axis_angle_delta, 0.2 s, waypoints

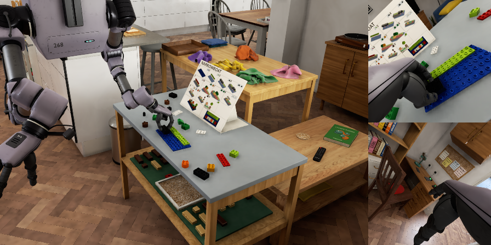R 662 -347 341, 5 -29 -96, 52 -81 27, 96, tips 15 -12 123, 26 105 124, 5 106 125, -16 106 122, -40 102 103. L 86 394 37, 0 0 -100, -11 -99 0, 25, tips 15 -26 124, 22 -66 125, 5 -66 125, -12 -43 56, -28 -41 51. Base. Camera 1435 -353 869, -75 48 -46, 54 84 1

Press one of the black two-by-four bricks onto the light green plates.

right position: 0.0 0.0 0.0; thumb: 0.0 0.0 0.0; index: 0.0 0.0 0.0; ring: 0.0 0.0 0.0
left position: 0.1 0.0 -0.1; gripper: 1.1; thumb: 0.4 -3.2 -1.3; index: -0.1 1.8 -0.6; middle: 0.0 1.6 -0.7; ring: 0.0 0.0 0.0; little: 0.0 0.1 0.0
base: 0.0 0.0 0.0
